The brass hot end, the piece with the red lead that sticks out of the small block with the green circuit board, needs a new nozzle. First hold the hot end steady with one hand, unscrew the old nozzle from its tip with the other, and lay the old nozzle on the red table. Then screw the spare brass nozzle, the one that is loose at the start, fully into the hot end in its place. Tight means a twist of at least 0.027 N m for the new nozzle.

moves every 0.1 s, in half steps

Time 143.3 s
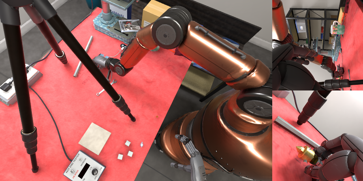C565 R457669361461590517427458555009t513529605i520551606m505550605r491534555e533573332 L544628249445569547476541412080t513510603i518411604m503411605r489410602e631608178

Rt500506500i500494500m500495500
Rt500506500i500494500m500495500
Rt500503500i500494500m500495500
Rt501511496i499496498m500496498r501500500
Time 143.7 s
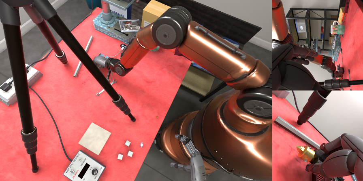C565 R457669361461590517427458554000t512533605i520544606m505544606r491534555e533573332 L544628249445569547476541412080t513510603i518411604m503411605r489410602e631608178

Rt503524488i497490495m499491494r500500498
Rt506535477i496485490m499486489
Rt506534476i496484490m499486489r500500498
R503498500t506531479i496482490m500486491r500500498
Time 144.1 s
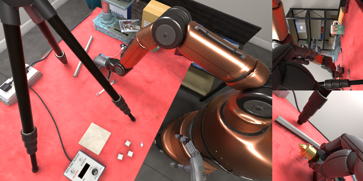C565 R457670361461591517427459554000t512541602i519542604m504541603r492534552e533573332 L544628249445569547476541412080t513510603i518411604m503411605r489410602e631608178

R503482500t506528482r500500498
R502464501t505525485i496484492m499487492r500500498
R502446504500498500500t503518490i497488494m500491495r500500498
R508436506501496498500t502511495i498491496m500494497r500500498
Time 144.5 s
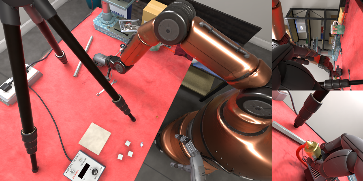C565 R458663361461591517427459554000t512542602i519542604m505541603r492535550e534567332 L543628249445569547476541412080t513510603i518411604m503411605r489410602e631608178

R515424511503496500500r500501498e526434504
R523416516504496498500t503515493i498490495m500492496r500501498
R526412522507494498500t503519489i496488494m500491494
R527414520507494498500t503523486i495487493m499489492r500501499
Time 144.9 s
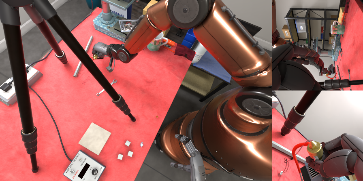C565 R461648364462591518425458551000t513541602i522541604m506541604r492535548e540552332 L544628249445569547476541412080t513510603i518411604m503411605r489410602e631608178

R527414520507494498500t503526483i494486492m498487491
R527414520507494498500t506528481i496483490m500486490
R527418517505494496500t505527482
R522420514504494498500i496484491
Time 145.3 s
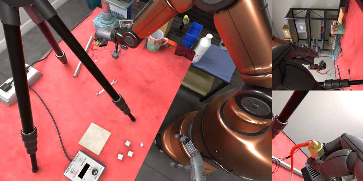C565 R467630368463590521422457545000t512542602i519540603m505541603r492536547e549537329 L544628249445569547476541412080t513510603i518411604m503411605r489410602e631608178

R519426509506494499500
R517434507506492499500
R515442506506494499500
R514452505504496498500e518474476
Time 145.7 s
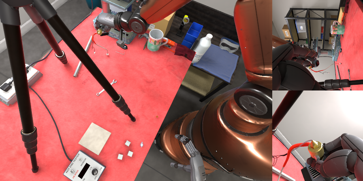C565 R472613371462590523419456539000t512542602i519540603m504541603r492536547e556528325 L544628249445569547476541412080t513510603i518411604m503411605r489410602e631608178

R506472502
R501488498500498500500
hold
hold
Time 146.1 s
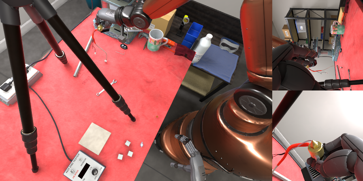C565 R473610371463590522418457537000t512542602i519540603m504541603r492536547e557526322 L543628249445569547476541412080t513510603i518411604m503411605r489410602e631608178

Rt504526483
hold
hold
R502498501
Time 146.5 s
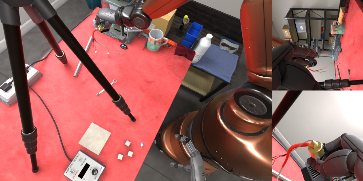C565 R472610371463590522418457537000t512542602i519540603m504541603r492536547e557526322 L544628249445569547476541412080t513510603i518411604m503411605r489410602e631608178

hold
hold
hold
hold
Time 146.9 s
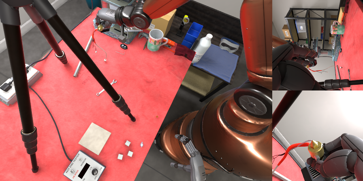C565 R473610371463590522418457537000t512542602i519540603m504541603r492536547e557526322 L544628249445569547476541412080t513510603i518411604m503411605r489410602e631609178

hold
hold
Ri496484490
Rt503526483
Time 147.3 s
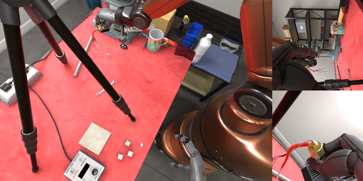C565 R473610371463590522418457537000t512542602i519540603m504541603r492536547e557526322 L544628249445569547476541412080t513510603i518411604m503411605r489410602e631609178

hold
Ri496485491
hold
hold
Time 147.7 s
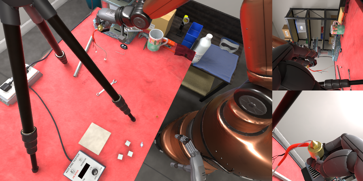C565 R473610371463590522418457537000t512542602i519539603m504541603r492536547e557526322 L544628249445569547476541412080t513510603i518411604m503411605r489410602e631609178

hold
hold
hold
hold
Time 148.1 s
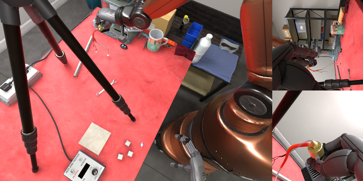C565 R473610371463590522418457537000t512542602i519539603m504541603r492536547e557526322 L544628249445569547476541412080t513510603i518411604m503411605r489410602e631609178

hold
hold
hold
hold
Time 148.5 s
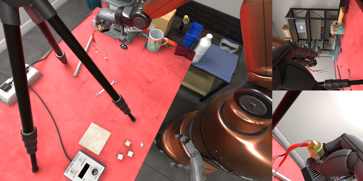C565 R473610371463590522418457537000t512542602i519539603m504541603r492536547e557526322 L544628249445569547476541412080t513510603i518411604m503411605r489410602e631609178

Rt502525484
hold
hold
hold
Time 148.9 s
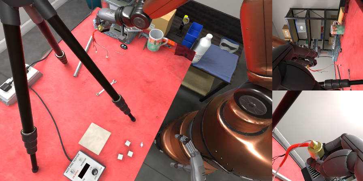C565 R473610371463590522418457537000t512542602i519539603m504541603r492536547e557526322 L544628249445569547476541412080t513510603i518411604m503411605r489410602e631609178

hold
hold
hold
hold
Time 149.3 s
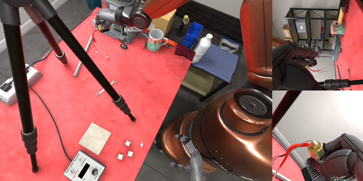C565 R473610371463590522418457537000t512542602i519539603m504541603r492536547e557526322 L544628249445569547476541412080t513510603i518411604m503411605r489410602e631609178

hold
hold
R513498485503494500500
R530496470504488501500e510482480
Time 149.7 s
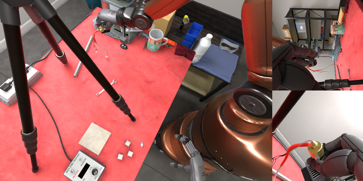C565 R474610369462590522417456534000t512542602i519539603m504541603r492536547e558526322 L543628249445569547476541412080t513510603i518411604m503411605r489410602e631609178

R544494453506484502500e514474471
R551494443507480500500e519472467
R559494439507476500500t501525484e524472468
R564496433509474501500
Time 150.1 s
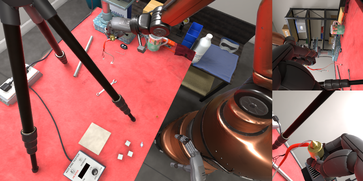C565 R486609356458588521413454518000t512542602i519539603m504541603r492536547e562520315 L543628249445569547476541412080t513510603i518411604m503411605r489410602e631609178

R562506429509472501500
R555522431506468502500
R541546436504466501500
R528564444504464501500
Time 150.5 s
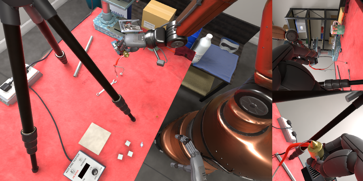C565 R496616341452587514412452495000t512542602i519539603m504541603r492536547e563518314 L544628249445569547476541412080t513510603i518411604m503411605r489410602e631608178

R522572446502464501500
R519574447502466501500
R519574447502464501500t501524485
R520574445502466501500
